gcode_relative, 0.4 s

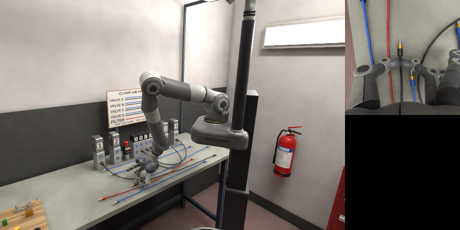R 461 174 7, 41 30 -86, 73 -67 11, 0, tips 0 -17 156, 30 118 162, 0 4 160, -30 119 162. Base. Camera -36 1106 720, 29 -92 -27, -95 -30 2

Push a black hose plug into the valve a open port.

G91 G1 X-0.2 Y0.5 Z25.4
M100 (thumb) 0.0 1.1 -0.3
M100 (index) 0.0 -9.7 6.3
M100 (middle) 0.0 -1.0 -0.3
M100 (ring) 0.0 -7.8 4.9
